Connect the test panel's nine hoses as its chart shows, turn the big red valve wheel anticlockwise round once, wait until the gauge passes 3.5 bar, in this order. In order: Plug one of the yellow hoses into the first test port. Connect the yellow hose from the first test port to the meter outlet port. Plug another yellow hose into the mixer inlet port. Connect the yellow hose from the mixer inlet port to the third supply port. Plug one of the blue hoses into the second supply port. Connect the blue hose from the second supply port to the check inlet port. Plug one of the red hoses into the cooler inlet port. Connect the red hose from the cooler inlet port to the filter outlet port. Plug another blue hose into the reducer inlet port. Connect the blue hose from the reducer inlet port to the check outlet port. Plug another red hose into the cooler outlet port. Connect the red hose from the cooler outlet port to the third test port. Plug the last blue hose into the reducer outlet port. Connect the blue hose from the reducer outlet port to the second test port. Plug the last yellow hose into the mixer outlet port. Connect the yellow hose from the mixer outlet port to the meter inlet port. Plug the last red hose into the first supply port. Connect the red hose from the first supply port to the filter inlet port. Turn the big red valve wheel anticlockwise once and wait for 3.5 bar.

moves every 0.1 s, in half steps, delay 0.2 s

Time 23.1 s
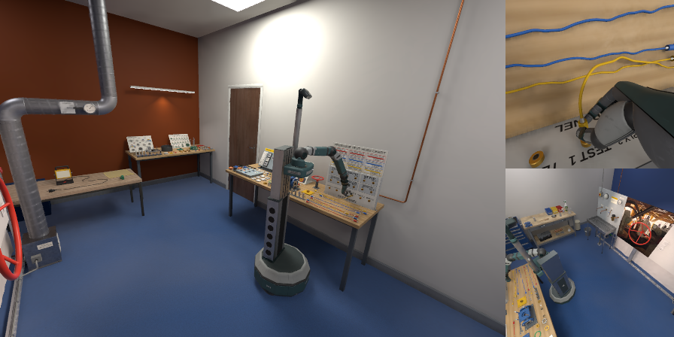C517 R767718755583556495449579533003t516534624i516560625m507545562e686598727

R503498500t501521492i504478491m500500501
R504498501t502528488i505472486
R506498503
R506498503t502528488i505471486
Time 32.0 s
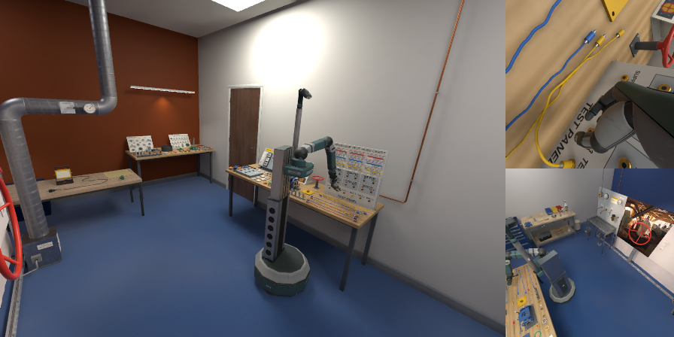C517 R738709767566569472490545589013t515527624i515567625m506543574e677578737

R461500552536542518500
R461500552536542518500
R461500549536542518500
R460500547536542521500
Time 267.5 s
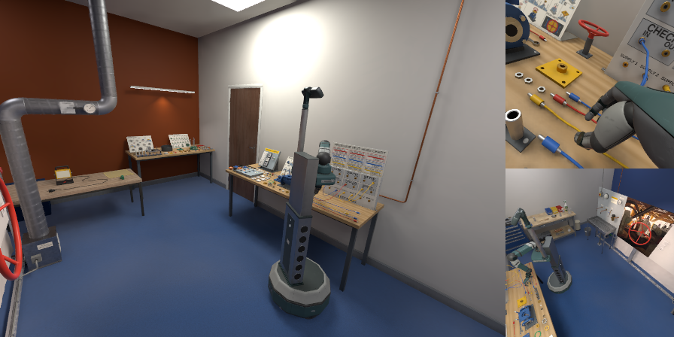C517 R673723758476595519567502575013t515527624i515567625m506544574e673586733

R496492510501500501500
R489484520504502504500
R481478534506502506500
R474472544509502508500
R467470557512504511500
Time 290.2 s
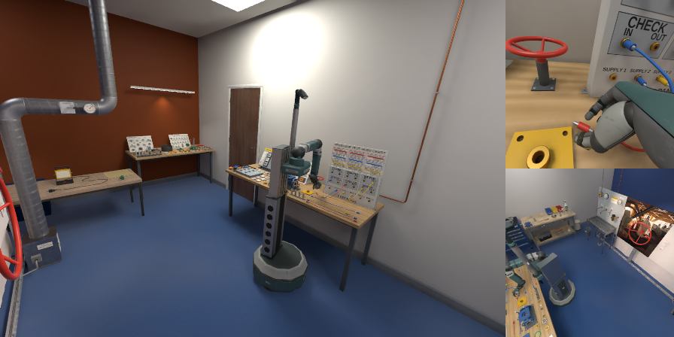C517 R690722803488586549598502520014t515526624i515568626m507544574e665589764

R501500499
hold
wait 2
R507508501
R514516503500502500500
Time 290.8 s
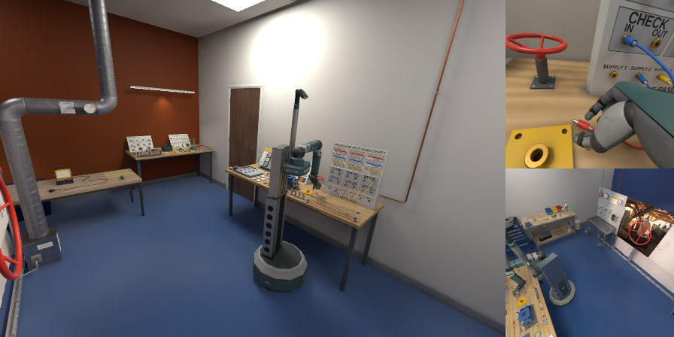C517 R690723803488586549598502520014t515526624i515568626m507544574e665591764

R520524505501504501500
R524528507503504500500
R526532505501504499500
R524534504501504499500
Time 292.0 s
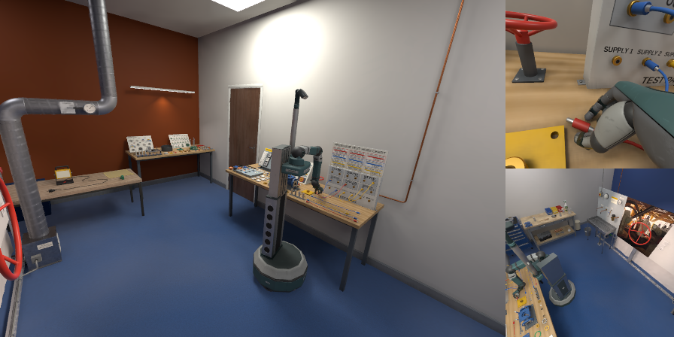C517 R699737805491586551599502516014t515526624i516567625m507544574e667606762

hold
Rt500505500i500495500
Rt500504500i500493500
Rt500504500i501493500
Rt500504500i501493500
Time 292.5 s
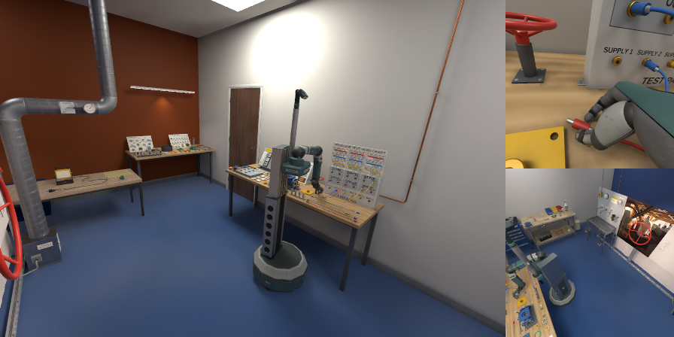C517 R699737805491585551599501516008t515531624i515565626m507544574e667606762

Rt500505500i501492499
Rt500504499i501492498
Rt501511496i502486495m500500497
Rt502519492i503479491
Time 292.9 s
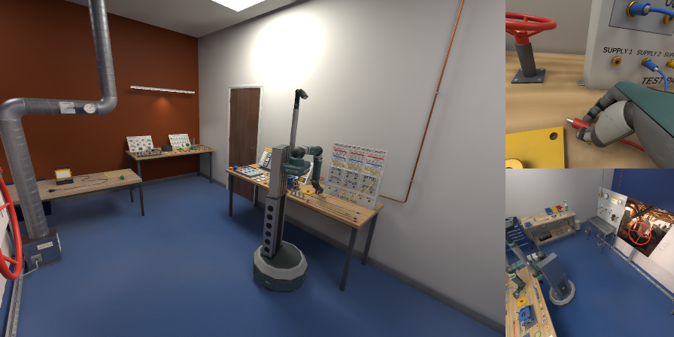C517 R699737805491585551599501516004t515534625i516560627m507544574e667606762

Rt502520492m500500497
Rt502521492i504480492m500500497
Rm500500497
Rt502520493m500500497
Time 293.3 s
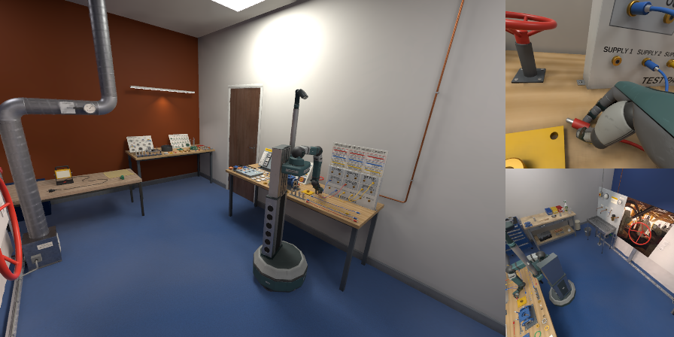C517 R699737805491586551599501516002t515534624i516559626m507544570e667606762

R500500500i500479491m500500497
hold
R499498499t503519493m500500497
R499494499
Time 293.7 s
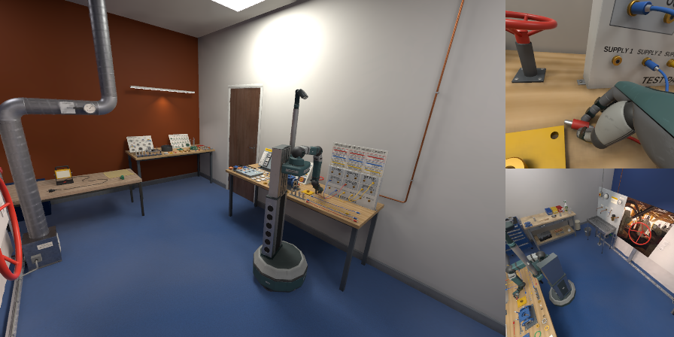C517 R699737805490586551599502516002t515534624i517559626m507544567e667606762

R500486500t503518494i503483494m500500497
R500474500t503512497i502489497m500501498
R500466500t503510497i502491497m500501498
R500462500
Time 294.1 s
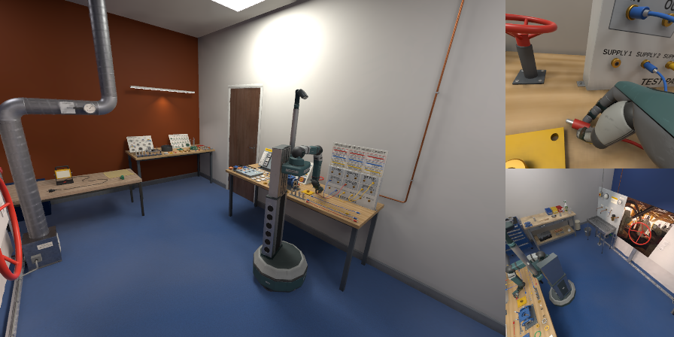C517 R699735805490586551599502516002t515534624i516559626m507544564e667604762

R500470500i501490497
R499486501
hold
hold
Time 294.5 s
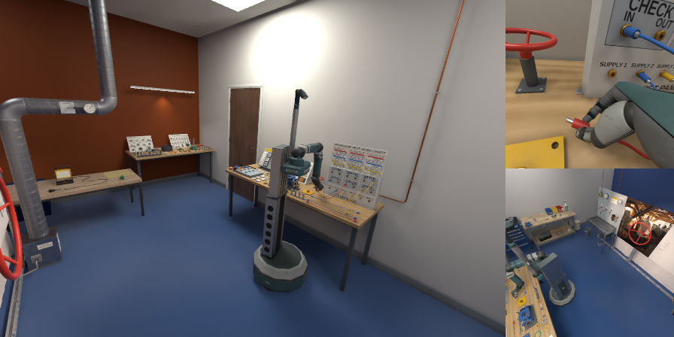C517 R699728805490586551599502516003t516534624i516560626m507545563e667597762

hold
R488498489
R478496476
R465492464501502501500
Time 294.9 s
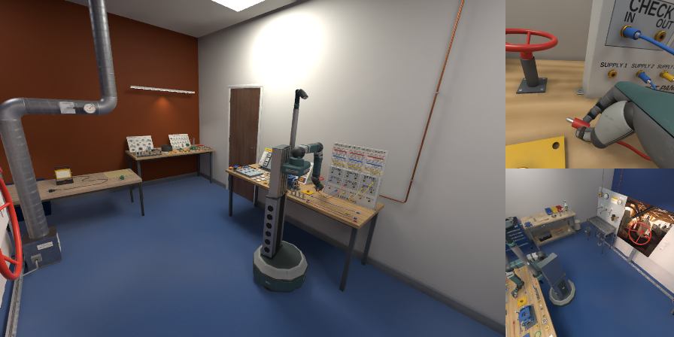C517 R698728805490586551599502516003t516534624i515560626m507545563e667597762

R453492454
R440490442500502503500t500511497i502488496
R431488428500504503500t500513496i502486495
R434482419501508504500t501515495i503484494
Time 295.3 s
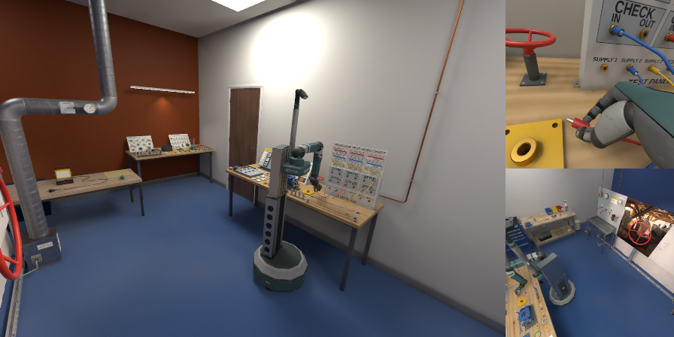C517 R690726796490585551599502515003t516534624i515560626m507545563e667595762

R450474416503514506500t502517495i503483494
R496464421504524510500t503519493i503481493
R543454424504536513500t503521492i503480492
R565452427505540515500
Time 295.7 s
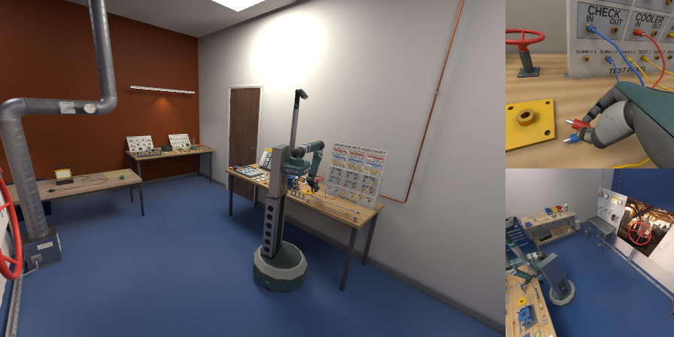C517 R678721778492584553600506506003t515534624i516559626m507545563e669592760

R569450428506542514500
R567438434506540514500
R563426444507538515500
R547410460509534517500
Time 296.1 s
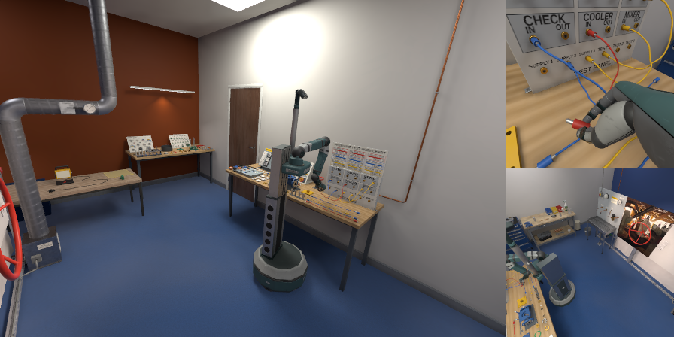C517 R692710763500581559596517477002t515535624i516559626m507545563e676580746

R529398475510530518500
R524392487510528518500
R528394497509524517500
R548408513509522517500
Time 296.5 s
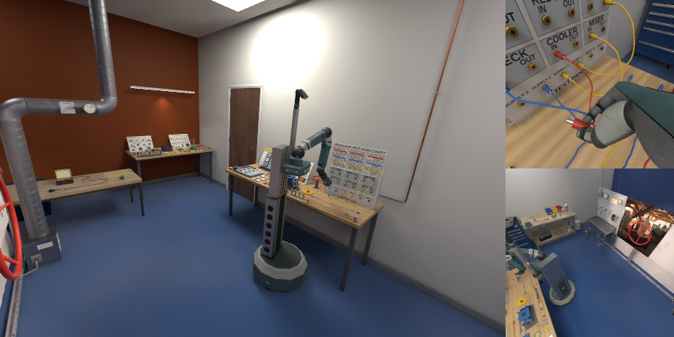C517 R702687756505576564583533454002t515535624i516559626m507545563e669551731

R568426533509522517500
R583450552509520517500
R586470564507518515500
R583482564506516514500
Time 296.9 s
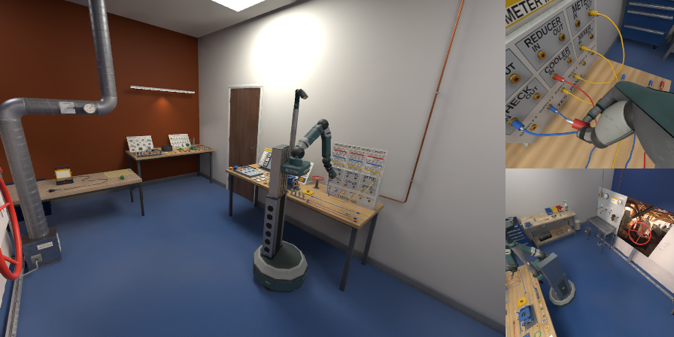C517 R713671761507573568571545445002t515535624i516559626m507545563e659539727

R576490559504512513500
R562502548503508508500
R546510539
R532512528
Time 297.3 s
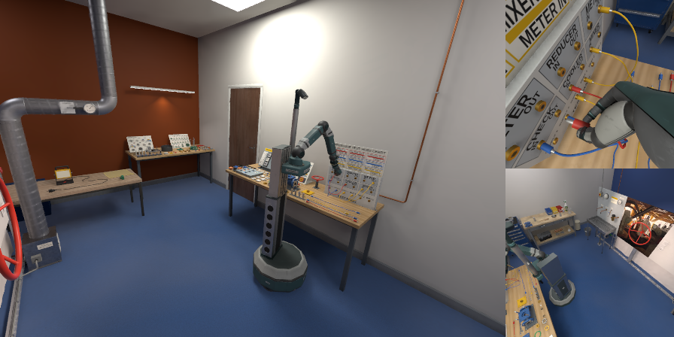C517 R731668776506571571558555440002t515535624i516559626m507545563e663545732

R519508515501498499500
R509504506t503517494i503482493
Rt503511497i502488496
Rt503509497i502490497
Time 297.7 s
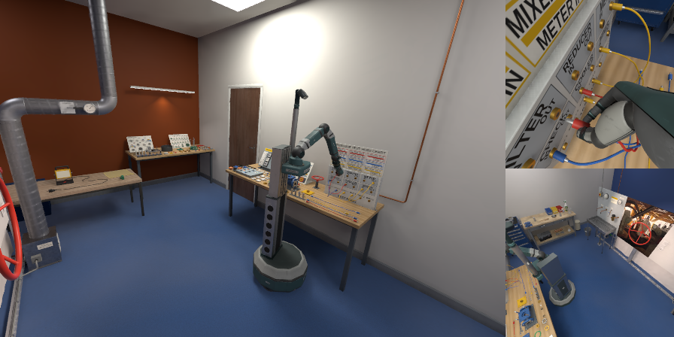C517 R736670780506570571559555441002t515535624i516559626m507545563e665549734

R499500499500500500500t502510497
hold
Ri501490497
hold
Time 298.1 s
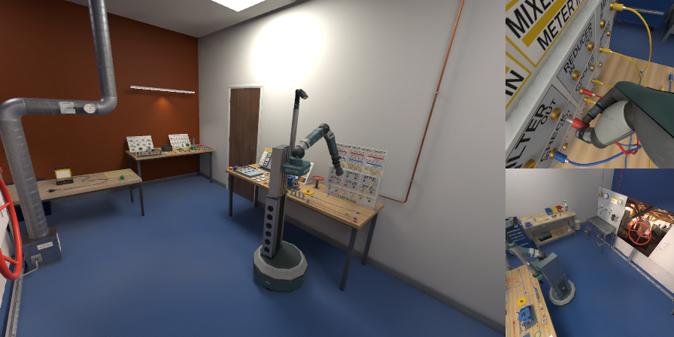C517 R736670780506570571559555441003t516534624i516559626m507545563e666549734

hold
hold
hold
hold
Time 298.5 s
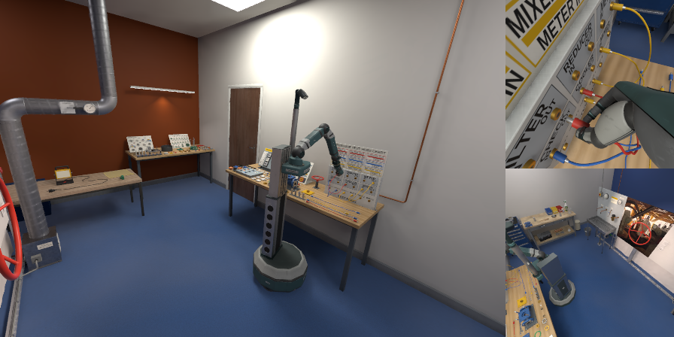C517 R736670780506570571559555441003t516534624i516559626m507545563e666549734

hold
R501500501
R506500503500498500500
R509498506499498499500
R510498507
R509500508
R507500507500498500500
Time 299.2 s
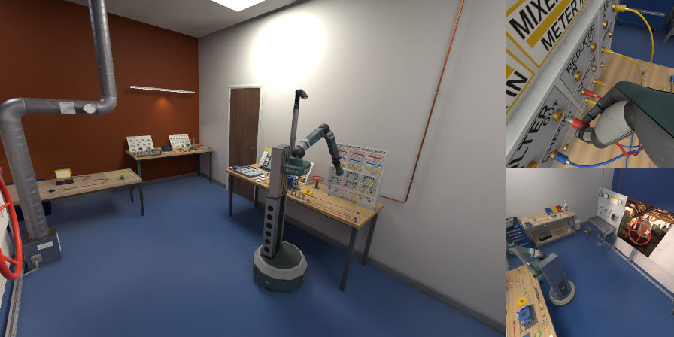C517 R737670781506570571560554441003t516534624i516559626m507545563e666549734

R507500507
R507498504501500499500
R506498503t500510497
R504500504
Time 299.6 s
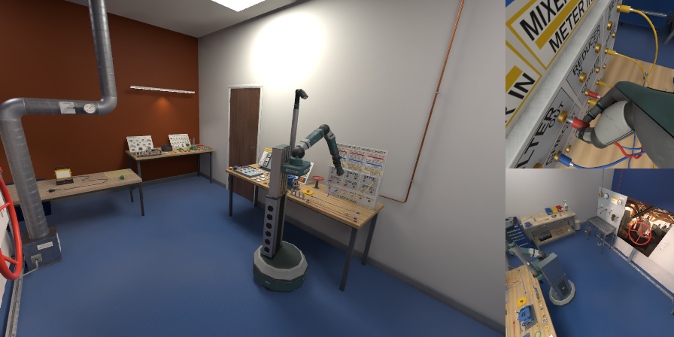C517 R739670783505570571560554442003t516534624i516559626m507545563e667551735

hold
R501500501
hold
hold
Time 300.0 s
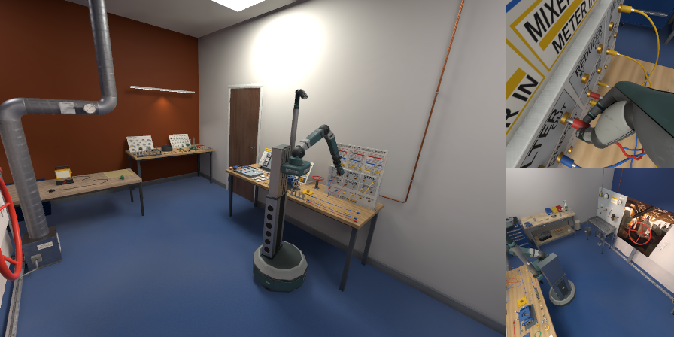C517 R740670784505570571560554442003t515534624i516559626m507545563e667551736

Ri501494498
Rt500504499i501495498
Rt499499502i500500502m499499512
hold
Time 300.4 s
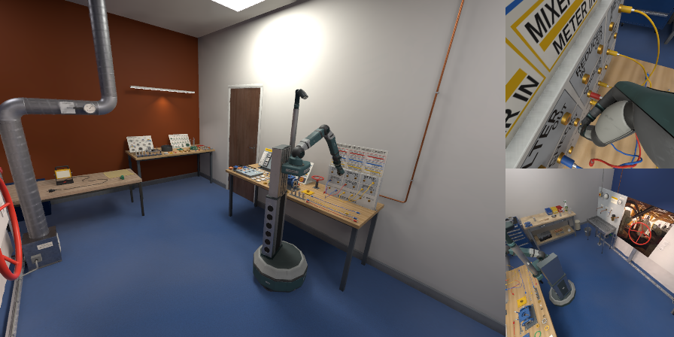C517 R740670784506570571560554442000t516540623i517552624m507545563e667551736

Rt499501501i500498500
Rt500504500
Rt500507498i501492497m500500499
Rt500504499i500499500m500500497
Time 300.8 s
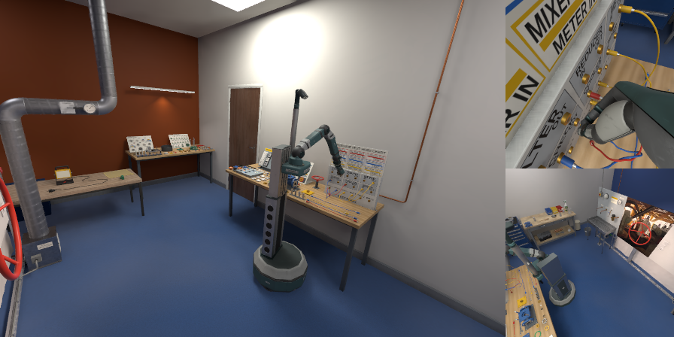C517 R740670784506570571560554442000t515538625i517550625m506544574e667551736

Ri500501500m500500498
Rm501500500
Rt500506499i500498500m500500501
Rt501504499i500499500
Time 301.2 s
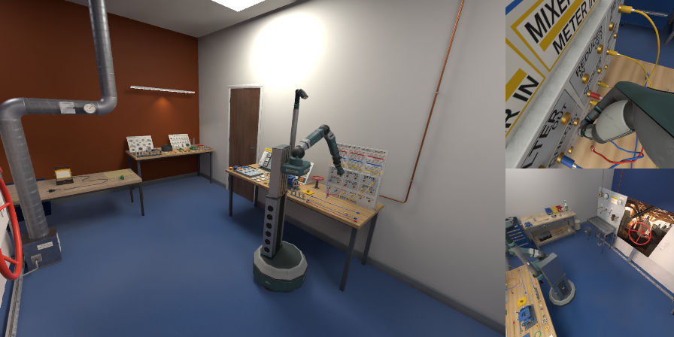C517 R740670784506570571560554442000t515539625i517550625m506544572e667551736

Rt500505499
Rt501506498i501496498m500500499
R494500494500504506500t501503499i501498499
R486500489499508510500t500495499i499506500m500500501
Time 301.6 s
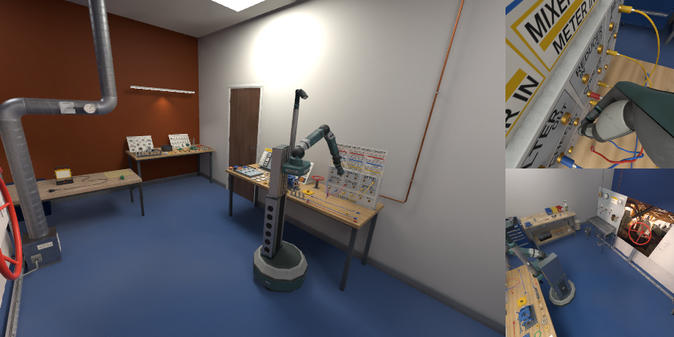C517 R740670784506570571560554442000t515540625i517552626m506544573e667551736

R477498483499512516500t500489500i498512500
R470498479498518520500t500489500i498512500m500500502
R461502477496522524500
R457508475495524528500
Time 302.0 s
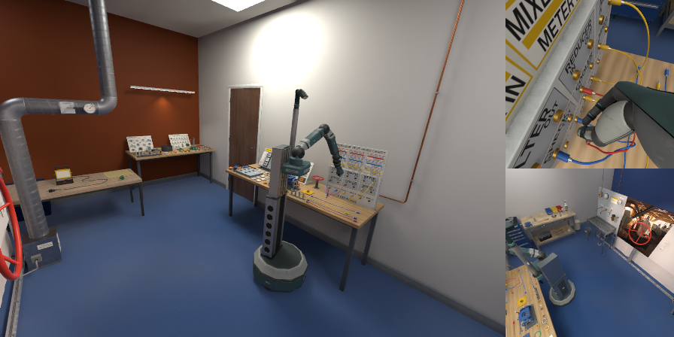C517 R736670781505571570551559437002t515534624i516559625m506544574e666550735

R457530484493526530500
R462556494491524530500
R465574502489522528500
R468580508489522526500
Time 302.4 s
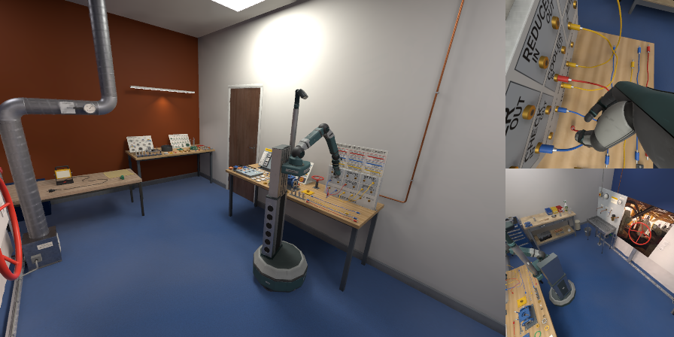C517 R727675777503575566525564427010t515529624i515564625m506544574e665549735

R475582509490516519500
R482580510493508513500
R490570510496504507500
R496558510
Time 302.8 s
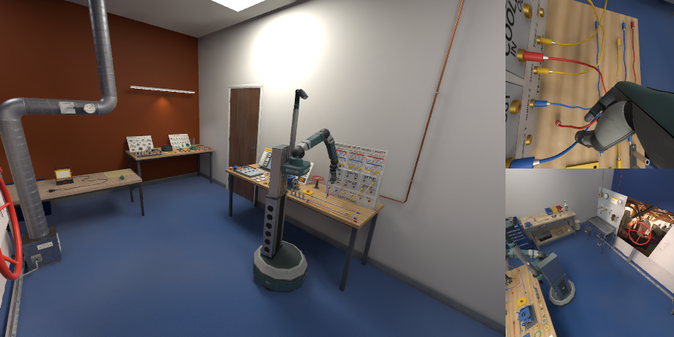C517 R720695778498580560503560420010t515529624i515564625m506544574e672565743

R499542507500498500500
R499528504
R500514503
hold
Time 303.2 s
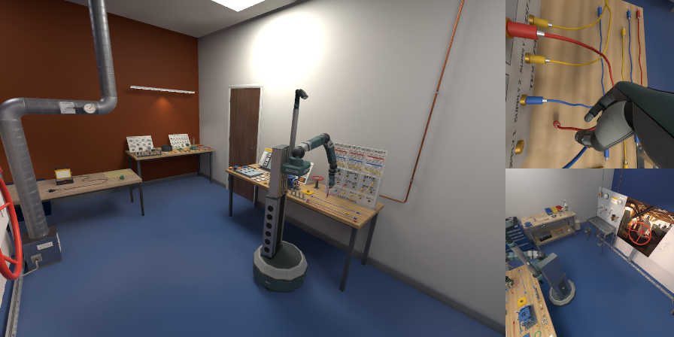C517 R720704780496580559502559420010t515529624i515564625m506544574e674572745

hold
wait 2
R500506503t500502500i500498500
R499514507500498500500t501507498i501493498m500500498
R497522511t500504499i500497499m500500499
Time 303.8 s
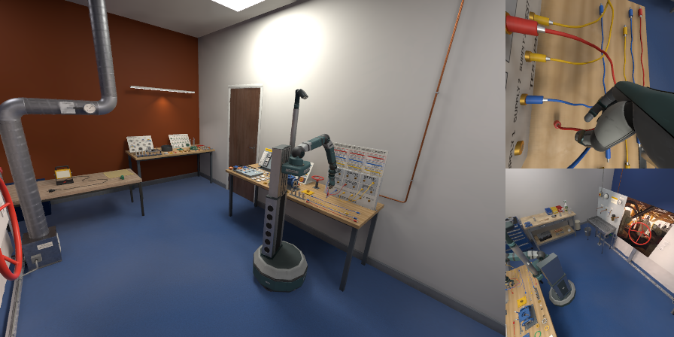C517 R720705780496580559502560420010t515529624i515564625m506544574e674573746

R497524514500498500500t500499500i500501500m500499500
R497522514501498499500m500500501
R499518510501498499500m500500501
R499512507500498500500t500499501
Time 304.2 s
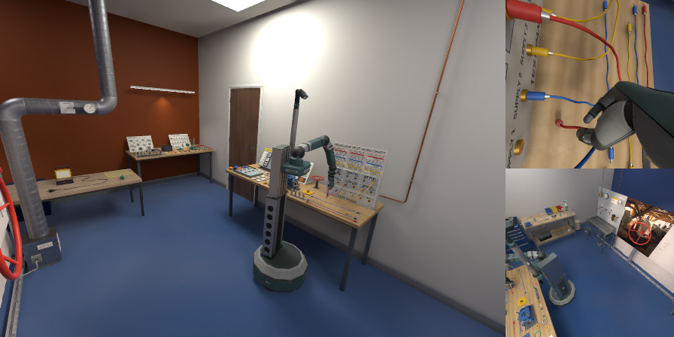C517 R720710783496580559503559420004t515533623i516561625m506544573e675578747

R499510504
R500506503
hold
hold
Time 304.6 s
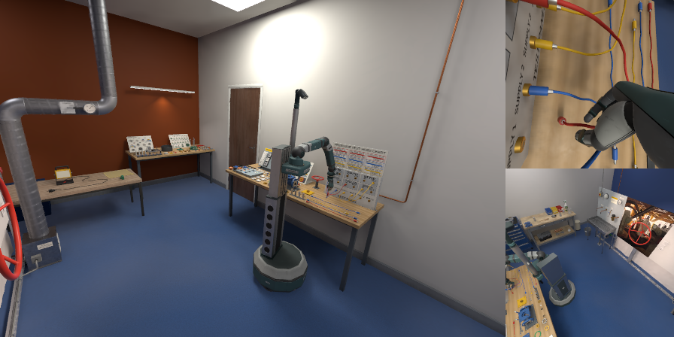C517 R719713784495580559505560420008t515530625i516563625m506544574e675581749

hold
Rt500506500i500497501
hold
Rt500506500i500495500
Rt500506500i501493500
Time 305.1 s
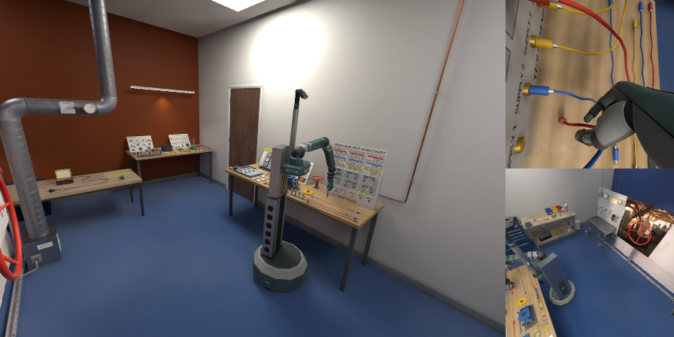C517 R719713785495580559505560420007t515531625i515563625m506544574e675581749

Rt500506500i501494500
Rt500506500i501494500
Rt500508499i501493498
Ri501492498
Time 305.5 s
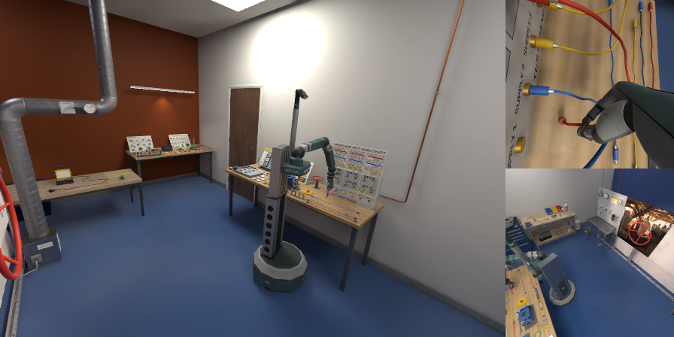C517 R719713785495580559505560420000t515538625i516556626m506544574e675581749

Rt500506498i501494498
Rt500509497i501489497m500500498
Rt501515495i503485495m500500497
Rt501517494i503485495m500500497
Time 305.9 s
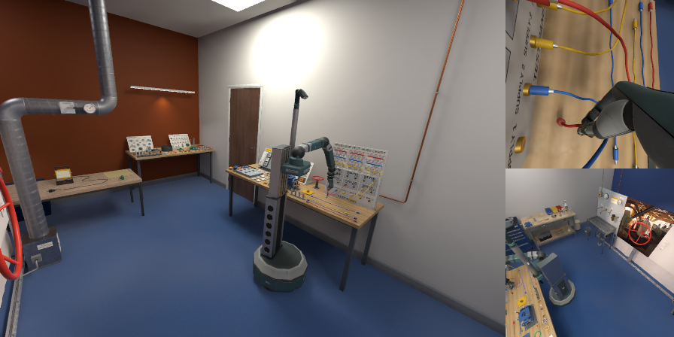C517 R719713785495580559505560420000t515539626i516554626m506544574e675581749

Rt501517494m500500497
Rm500500497
Ri501485494m500500497
Rm500500497
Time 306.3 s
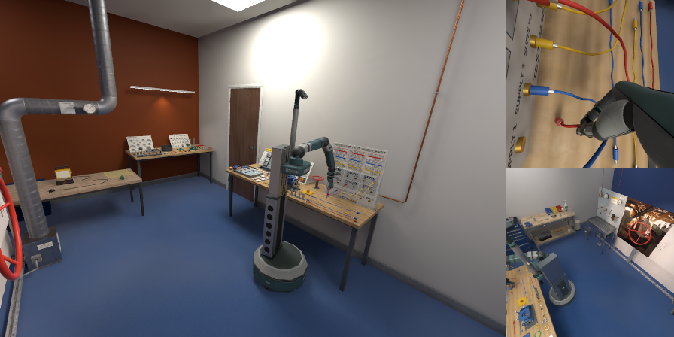C517 R719713785495580559505560420000t517539626i518553626m506544571e675581749

Rm500500497
Rm500500497
Rm500500497
Rm500500497
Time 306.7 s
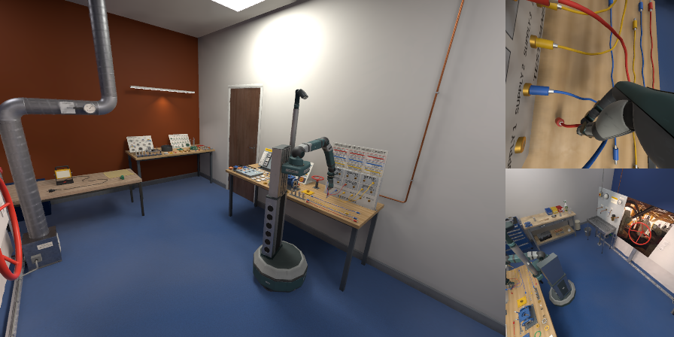C517 R719713785495580559505560420000t516539626i518554626m506544567e675581749

Rm500501498
Rm500501498
hold
hold
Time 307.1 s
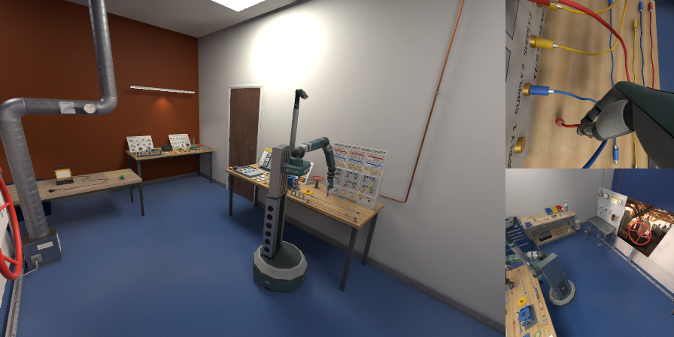C517 R719713785495580559505560420000t516539626i518554626m506544564e675581749

R499492499500498500500
R497480497501496499500
R496466496501494499500
R493452493501490499500
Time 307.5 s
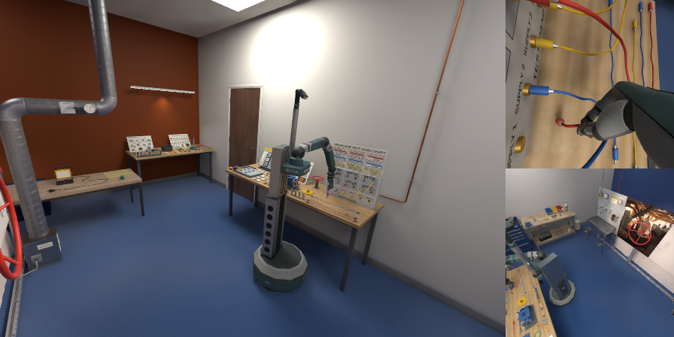C517 R719713785495580559505560420000t516539626i518554626m506545563e675580749

R491438492503486497500
R490424493503482494500
R487420493504476493500
R483424495503468491500
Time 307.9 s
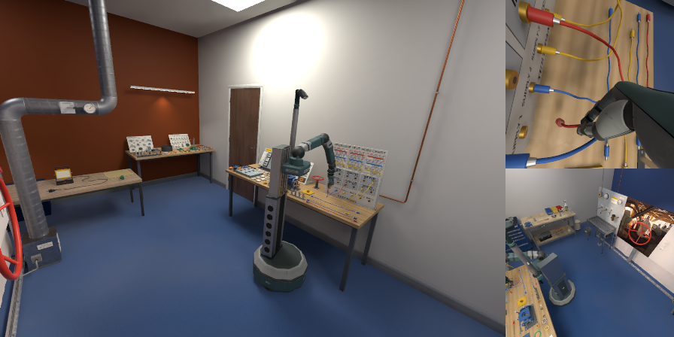C517 R718702783492580560512561421000t516539626i518554626m506545563e673571747

R482436499504460490500
R480450503503458489500
R480460503503458489500
R480464503501458487500
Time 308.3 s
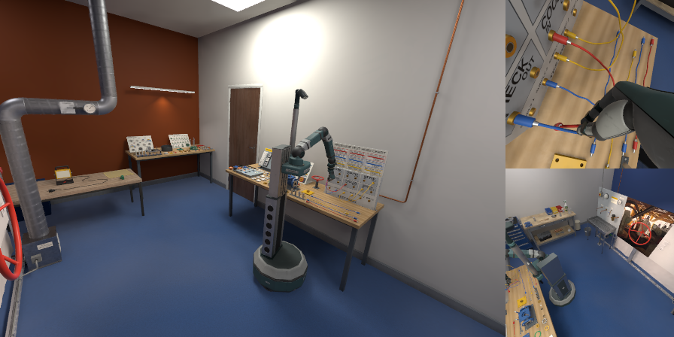C517 R714685782482579559538561430000t516540626i518554626m506545563e665554742

R482464505501458487500
R480464506500458486500
R477470506500458486500
R476480505500458486500
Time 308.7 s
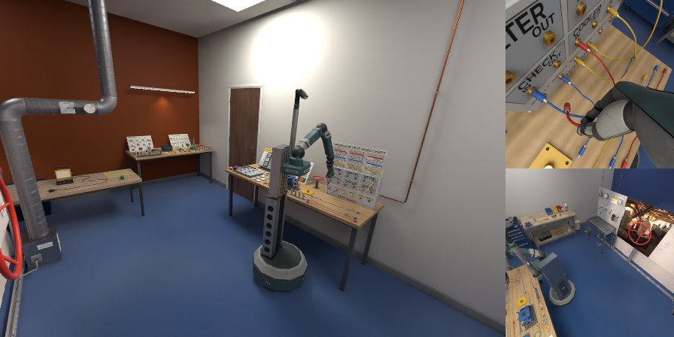C517 R710678783473580554560558445000t516540625i518554626m506545563e661548740

R475492503498458484500
R473500502498458484500
R473506502498460484500
R473510502498460484500
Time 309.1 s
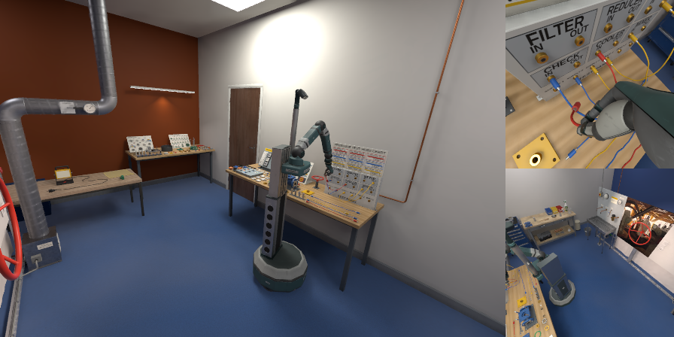C517 R704674783466584542583548471000t516540625i518554626m506545563e656542739

R472510503497460483500
R472510503497460483500
R472510500497460483500
R472512500495460482500
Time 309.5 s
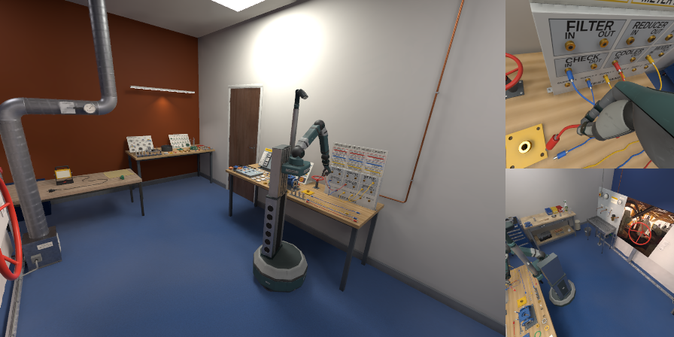C517 R699676783466589531592538494000t516540626i518554626m506545563e655542740

R470512502495460482500
R470510502495462482500
R469514501495462482500
R467522499494462480500
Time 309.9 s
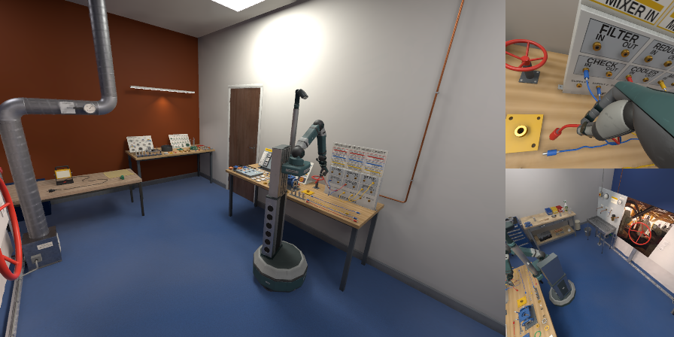C517 R693678782471594517594525522000t516540626i518554626m506545563e654542741

R465540494494462480500
R462556485494464480500
R462564482493466482500
R464568482494470483500
